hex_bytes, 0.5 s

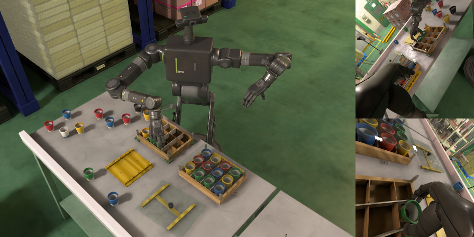R -146 1351 1334, -1 100 0, 14 0 -99, 56, tips 15 12 124, 24 82 125, 7 83 125, -10 41 62, -22 39 57. L 359 1148 1414, 0 100 0, 94 0 33, 96, tips 15 12 123, 21 -106 124, 4 -106 125, -13 -107 122, -28 -104 102. Base. Camera 2265, -3 66 75, 100 4 0

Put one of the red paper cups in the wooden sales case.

64D5B86447FD8025B66928008008008008008008008008008017FF81E80980080D7FE800801800800800000800800800800800800800800800800800800800800800800800800
